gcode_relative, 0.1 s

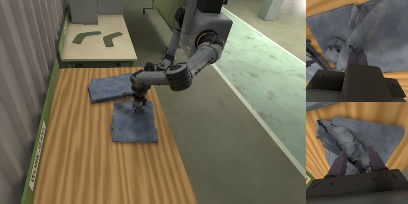R 364 58 903, 27 20 -94, -94 -16 -30, 53. L 389 214 914, -9 -19 -98, 46 86 -21, 5. Base. Camera 592 1172 1810, -22 -74 -64, -97 19 12

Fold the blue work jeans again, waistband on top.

T1 G91 G1 X6.5 Y-1.2 Z-6.8 A-0.8 B2.0 C0.5 S49.2
T2 G91 G1 X0.2 Y0.5 Z-0.1 A0.0 B0.0 C0.0 S4.2
